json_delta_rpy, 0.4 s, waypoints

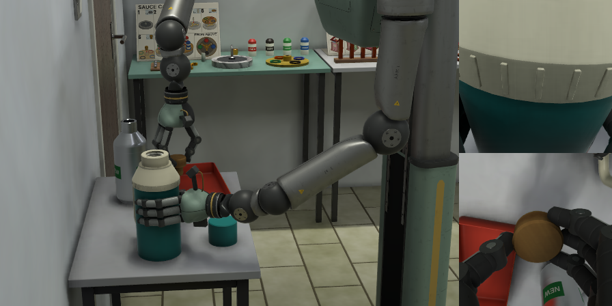R 494 -134 188, 2 1 -100, 98 20 2, 40, tips 0 -27 144, 23 20 146, 0 30 147, -23 19 145. L 582 3 127, 81 -58 -9, -59 -81 0, 95, tips 0 58 145, 23 -54 147, 0 -55 147, -23 -55 147. Base. Camera 838 1660 801, -25 -92 -31, -96 26 -2

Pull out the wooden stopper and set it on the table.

{"right": {"position": {"x": -8.0, "y": -12.8, "z": -96.9}, "rotation": {"roll": -0.2, "pitch": -0.7, "yaw": 5.2}, "grip": 0.20, "thumb": {"thumb_x": 0.0, "thumb_y": 29.5, "thumb_z": -12.7}, "index": {"index_x": 0.0, "index_y": -13.6, "index_z": -5.4}, "middle": {"middle_x": 0.0, "middle_y": -27.0, "middle_z": -7.6}, "ring": {"ring_x": 0.0, "ring_y": -11.6, "ring_z": -4.0}}, "left": {"position": {"x": -0.1, "y": 0.2, "z": 0.7}, "grip": 0.63, "thumb": {"thumb_x": 0.0, "thumb_y": -35.0, "thumb_z": -1.0}, "index": {"index_x": 0.0, "index_y": 20.4, "index_z": 0.1}, "middle": {"middle_x": 0.0, "middle_y": 21.4, "middle_z": 0.1}, "ring": {"ring_x": 0.0, "ring_y": 20.1, "ring_z": 0.1}}}
